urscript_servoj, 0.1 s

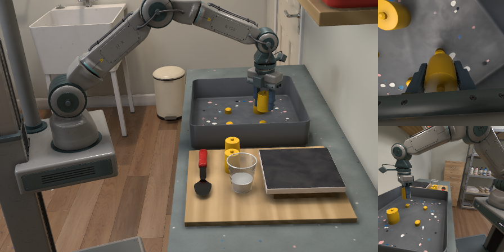R joints 2 47 -11 69 10 65 -44, 687 -84 88, 0 1 -100, 51 -86 -1, 45. Torso joints 488. Base. Camera 97 -1356 734, 22 86 -46, 96 -28 -6
servoj([0.0314, 0.8245, -0.1909, 1.2088, 0.1682, 1.1278, -0.7695])
rq_move(152)
set_torso([0.488])
set_base([0.000, 0.000, 0.0000])

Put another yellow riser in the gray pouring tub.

servoj([0.0332, 0.8617, -0.1816, 1.2471, 0.1724, 1.0502, -0.7733])
rq_move(175)
set_base([0.000, 0.000, -0.0005])
